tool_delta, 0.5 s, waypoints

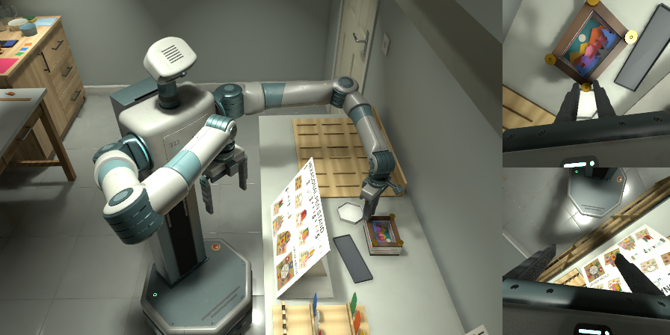R -98 891 861, 0 100 0, 71 0 71, 128. L 414 1148 1008, 0 100 0, -69 0 -73, 29. Base. Camera 1227, -2 67 75, 100 3 0

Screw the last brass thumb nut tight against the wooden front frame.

R500500500500500500500 L500500498499500356500 B500500500
